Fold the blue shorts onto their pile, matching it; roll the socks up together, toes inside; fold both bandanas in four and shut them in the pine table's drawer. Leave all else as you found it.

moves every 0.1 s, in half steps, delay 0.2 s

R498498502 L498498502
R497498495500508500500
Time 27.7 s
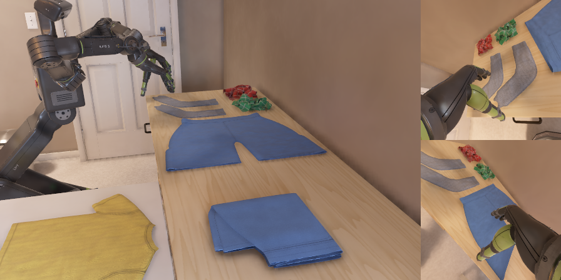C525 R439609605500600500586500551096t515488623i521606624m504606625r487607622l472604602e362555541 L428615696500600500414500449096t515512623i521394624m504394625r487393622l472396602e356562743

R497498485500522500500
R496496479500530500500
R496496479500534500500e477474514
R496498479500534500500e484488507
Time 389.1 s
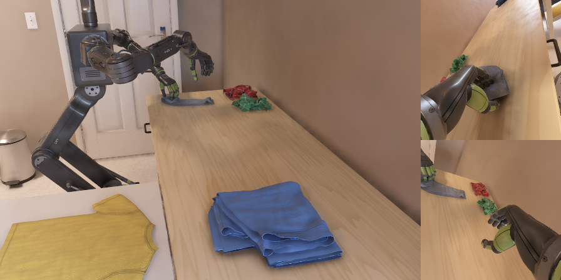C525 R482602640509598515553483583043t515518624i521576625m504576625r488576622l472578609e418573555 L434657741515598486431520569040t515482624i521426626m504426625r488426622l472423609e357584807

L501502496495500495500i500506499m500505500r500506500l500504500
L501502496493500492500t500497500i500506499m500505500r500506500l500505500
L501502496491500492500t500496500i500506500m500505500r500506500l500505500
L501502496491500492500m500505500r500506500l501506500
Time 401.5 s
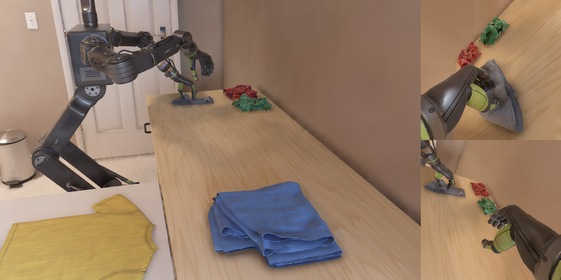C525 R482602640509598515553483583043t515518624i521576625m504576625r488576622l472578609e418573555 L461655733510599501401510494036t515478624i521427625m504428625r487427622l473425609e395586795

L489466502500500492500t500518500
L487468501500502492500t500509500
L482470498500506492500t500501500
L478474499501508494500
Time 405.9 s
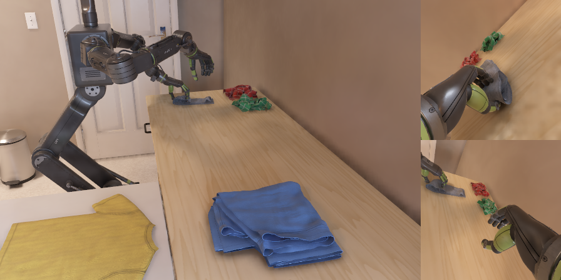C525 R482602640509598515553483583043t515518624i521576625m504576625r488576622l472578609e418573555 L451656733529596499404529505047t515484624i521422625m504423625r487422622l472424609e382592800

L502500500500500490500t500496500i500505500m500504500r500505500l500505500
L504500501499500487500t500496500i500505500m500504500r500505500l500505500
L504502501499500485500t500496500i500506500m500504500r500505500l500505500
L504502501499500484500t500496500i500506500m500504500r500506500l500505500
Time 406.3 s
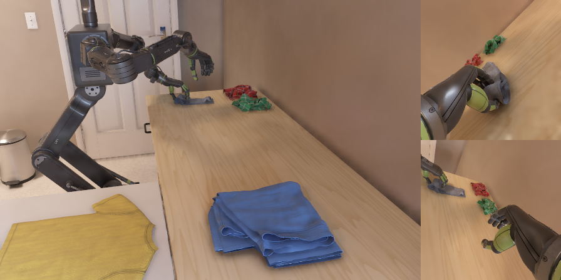C525 R482602640509598515553483583043t515518624i521576625m504576625r488576622l472578609e418573555 L452656733534594498406534505039t515481624i521426626m504427625r487428622l472429609e381593800

L504502501499500484500t500496500i500506499m500504500r500506500l500506500e496512497
L504502501499500487500t500496500i500507499m500504500r500506500l500506500
L504500501t500496500m500504500r500506500l500506500
L504498501500500498500t500496500i500505500m500504500r500506500l501506500
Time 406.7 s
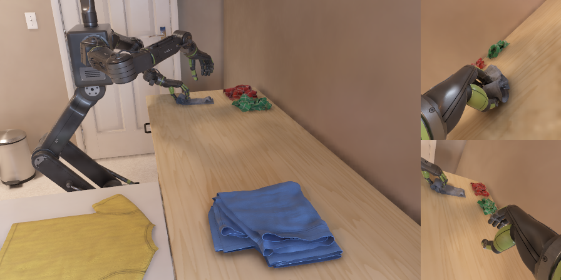C525 R482602640509598515553483583043t515518624i521576625m504576625r488576622l472578609e418573555 L454656733544590498411544505029t515476624i521432626m504432625r487434622l472435609e379596800

L506498499t500495500i500505500m500504500r500506500l501506500
Lt500494500i500505500m500504500r500506499l500506500
L500498500t500493500i500507500m500504501r500507499l500506500
L498498502t500498499i500507499m500505500r500506499l500506500
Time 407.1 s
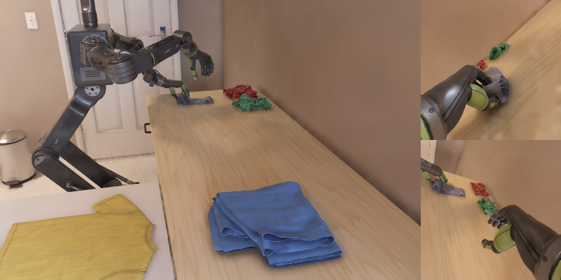C525 R482602640509598515553483583043t515518624i521576625m504576625r488576622l472578609e418573555 L455656733547588498412547505023t515475625i521436626m504436625r487441622l473443610e380596799

Li499509499m500506500r500506500
Li499504499m500506499r500506500
Lm500506500r501506500
Lm500507499
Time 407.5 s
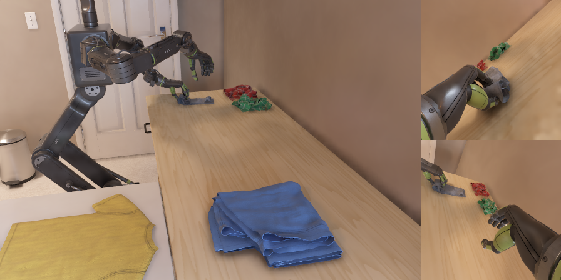C525 R482602640509598515553483583043t515518624i521576625m504576625r488576622l472578609e418573555 L456656733547588498412547505020t516476625i521440627m504441626r487448622l472450610e380596799

Lm500507499
Lm500508499
Lt499490499i500506498m500504498r500499499l500498500
Lt500483497i500510497m500505497r500500499
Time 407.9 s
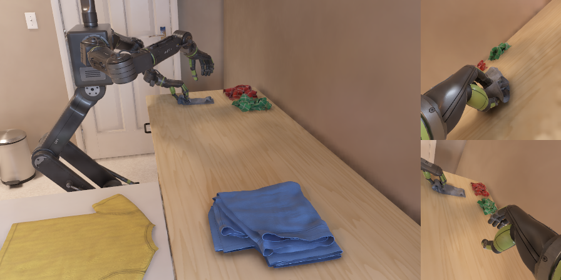C525 R482602640509598515553483583043t515518624i521576625m504576625r488576622l472578609e418573555 L456656733547588498412547505019t516477625i521440626m504445627r487452623l472451610e380596799

Lt501477494i500512496m501507495l500499500
Lt501478494i499512496
Ll500501500
hold
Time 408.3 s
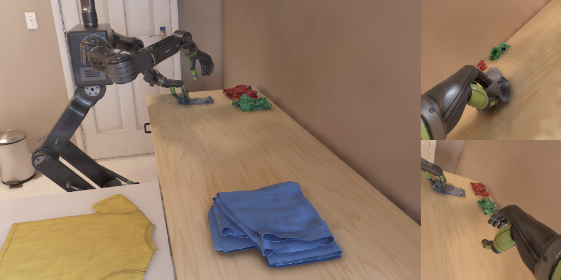C525 R482602640509598515553483583043t515518624i521576625m504576625r488576622l472578609e418573555 L456656733547588498412547505013t516472624i521443626m504446626r487451622l472449610e380596799

Lm500508497r500502499
Li500512496l500501500
Lm500509496r500503499
Lt500480494i499513496
hold
Lm501509496
Li500513495
Lm501510496
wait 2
L502496502501498515500t500479494
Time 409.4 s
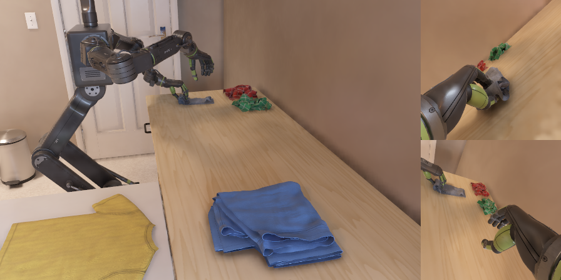C525 R482602640509598515553483583043t515518624i521576625m504576625r488576622l472578609e418573555 L456655733547588498412547505011t516471625i522443626m504446627r487451622l472451610e380596800

L504490501502496531500
L506486501500498537500
L504484501500498537500i499513496
L504482501500498537500e539454492
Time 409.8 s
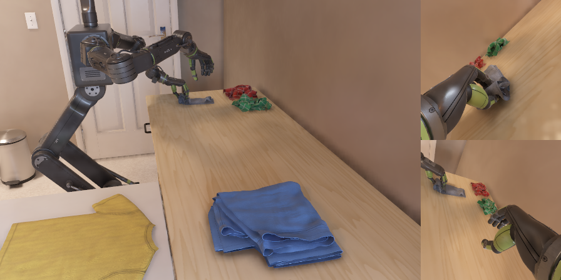C525 R482602640509598515553483583043t515518624i521576625m504576625r488576622l472578609e418573555 L456654733534594499406534504010t517471625i522444626m504447627r487452622l472451610e382593799

L504482499500498537500
L506482501500498537500t500479494i498513495m500510496
L506484501500498537500
L506484501501496535500
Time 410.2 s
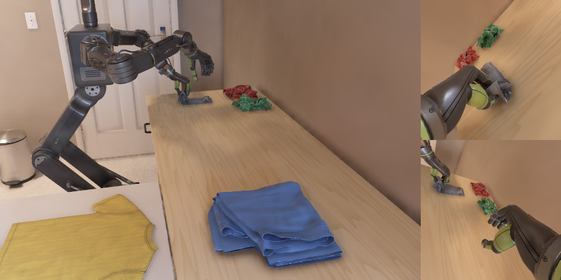C525 R482602640509598515553483583043t515518624i521576625m504576625r488576622l472578609e418573555 L456652733508600499400508503009t517470625i522445626m504447627r487452622l472451610e390584798

L504486499501496535500t500478493i499513495
L504486499500498537500
L506486499500498537500e538474475
L506490501500496537500e539480471
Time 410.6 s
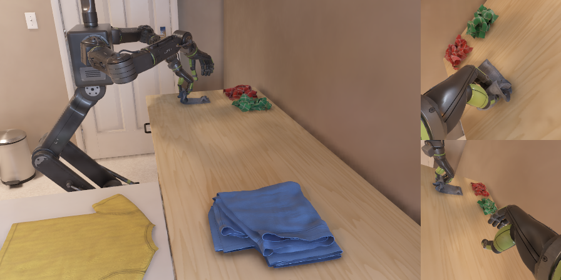C525 R482602640509598515553483583043t515518624i521576625m504576625r488576622l472578609e418573555 L457649733482598500402482501009t517471625i522446626m504448627r487452622l472451610e397578795

L506492501500496537500m501509496e537486471
L506492501499498535500
L506496501499498536500
L506494499499498536500t500477493
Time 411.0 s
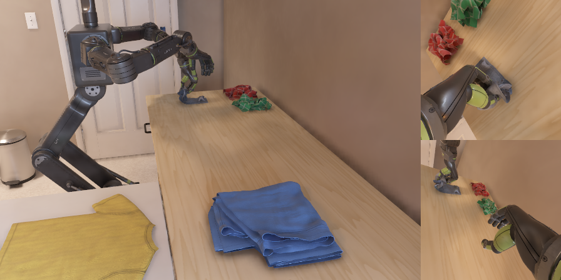C525 R482602640509598515553483583043t515518624i521576625m504576625r488576622l472578609e418573555 L458647733456590500410456499008t517471625i522446626m504449627r487452622l472451610e405573789

L506498499501500535500
L506498501501500535500
L506498501499498535500m501509496
L506500501499498535500i498513496
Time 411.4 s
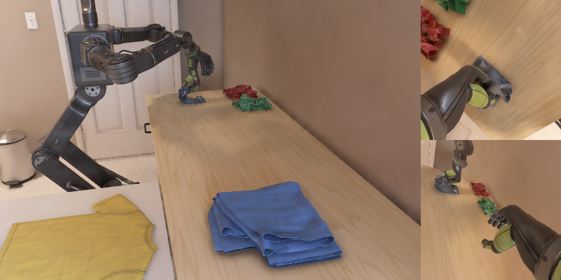C525 R482602640509598515553483583043t515518624i521576625m504576625r488576622l472578609e418573555 L459646733433575499425433499008t517470625i522446626m504449627r487453622l472451610e413574781

L506502501500498537500
L504504501500498537500m500510495
L504504501499498535500t500477493i497513495
L504504501499498533500t500476492i497513495
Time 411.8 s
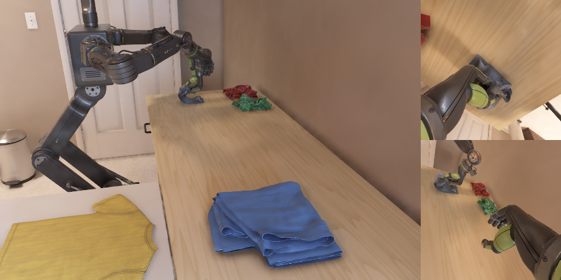C525 R482602640509598515553483583043t515518624i521576625m504576625r488576622l472578609e418573555 L460646733414551498449414498007t517470625i523447626m504449627r487453622l472451610e423580766

L504504501500498531500
L500502502500500520500
L498500502500500508500
hold
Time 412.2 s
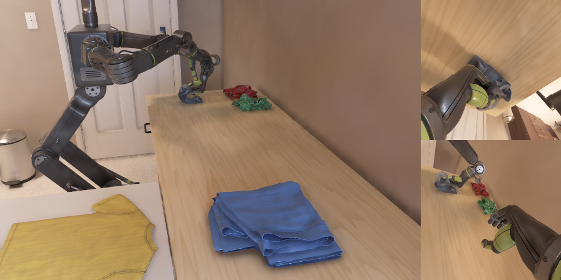C525 R482602640509598515553483583043t515518624i521576625m504576625r488576622l472578609e418573555 L461646733405532496468405499007t517470625i520447626m502450627r487453621l472451610e427585753

L497498504500500500500
hold
hold
hold
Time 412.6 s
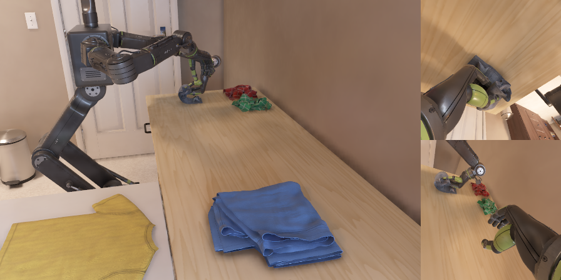C525 R482602640509598515553483583043t515518624i521576625m504576625r488576622l472578609e418573555 L461646733405531497469405499007t517470625i520447626m502450627r487453621l472451610e428587749

L496498501
hold
hold
hold
hold
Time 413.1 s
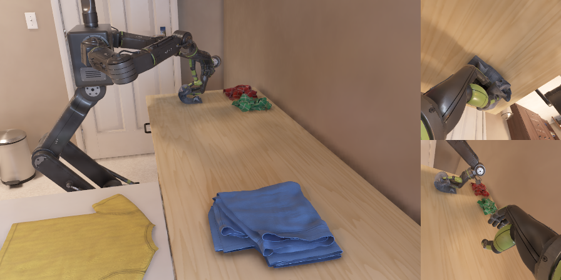C525 R482602640509598515553483583043t515518624i521576625m504576625r488576622l472578609e418573555 L461646733405531497469405499007t517470625i520447626m502450627r487453621l472451610e428587749

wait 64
L500504502501498486500
L500508502502496472500e481468570
L499508504501494465500e475468579
L500508502501494465500e474478568
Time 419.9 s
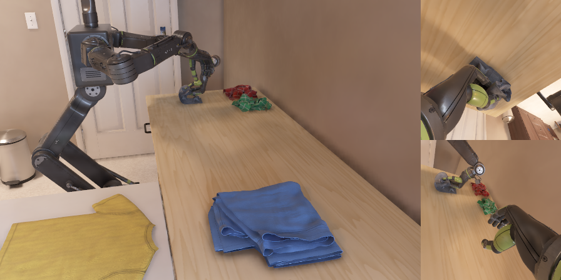C525 R482602640509598515553483583043t515518624i521576625m504576625r488576622l472578609e418573555 L461648733408540496460408498006t517470625i520447626m502450627r487453621l472451610e426584757

L500510502503494466500e471480559
L500508502503494466500
L500506502503494466500
L499508504503494466500
